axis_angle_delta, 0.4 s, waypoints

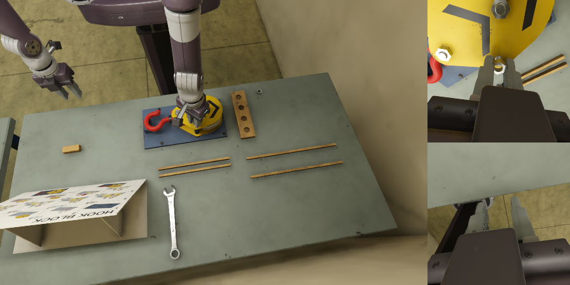R 266 -326 146, -1 0 -100, -1 -100 0, 35. L 420 78 109, 1 -1 -100, 72 70 0, 18. Base. Camera 812 81 816, -39 6 -92, 16 99 0

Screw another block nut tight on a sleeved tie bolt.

right position: 0.0 0.1 0.0
left position: 0.0 0.1 -0.6; rotation: 0.48 0.81 -0.33 0.4; gripper: 0.0
base: 0.0 0.0 0.0
